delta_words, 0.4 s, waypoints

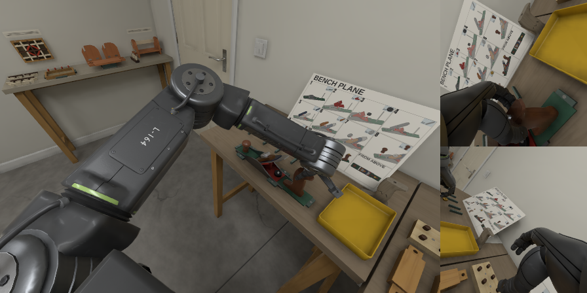R 528 335 65, 11 91 41, 25 -42 87, 52, tips 11 7 104, 18 72 105, 3 72 105, -8 31 50, -17 32 45. L 263 436 349, -22 95 24, -80 -3 -60, 34, tips 12 -16 104, 20 -62 106, 5 -63 105, -8 -34 55, -18 -33 50. Base. Camera 1376, 0 67 74, 100 0 0

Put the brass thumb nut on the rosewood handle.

R right 0 close 1t500500500r500500500l501500500 L right 17 up 81 cw 3 tipright 5 open 1t500500500i500499500m500501500r500500500l500500500 B500500500
